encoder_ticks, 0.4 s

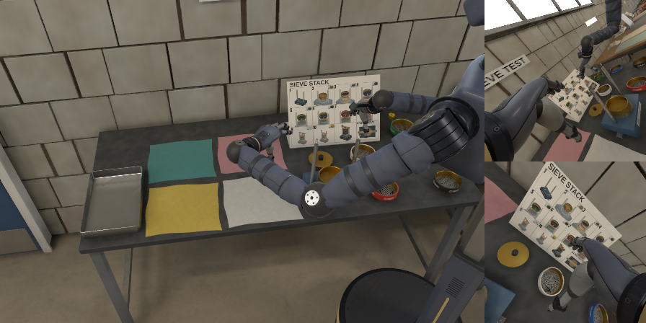R joints 12 27 -38 109 -7 -91 74, 478 -207 212, 0 0 -100, 82 -58 0, 96, tips 15 -23 117, 21 117 117, 4 117 119, -13 118 115, -28 115 94. L joints 38 36 -29 62 117 -84 -89, 552 205 331, 2 -58 -82, -3 82 -58, 96, tips 15 12 123, 21 -106 124, 4 -106 125, -13 -107 122, -28 -104 102. Torso joints 916. Base. Camera -143 1088 1324, 51 -51 -69, -73 -69 -3
2188,2350,1617,3286,1969,1013,2890,96,15,-23,117,21,117,117,4,117,119,-13,118,115,-28,115,94,2479,2460,1715,2757,3382,1096,1031,96,15,12,123,21,-106,124,4,-106,125,-13,-107,122,-28,-104,102,916,0,0,2048

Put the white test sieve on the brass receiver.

2113,2416,1620,3214,1969,1188,2921,96,14,-23,116,21,117,117,4,117,118,-13,118,115,-28,115,95,2480,2460,1715,2755,3382,1095,1030,96,15,12,123,21,-106,124,4,-106,125,-13,-107,122,-28,-104,102,916,0,0,2048
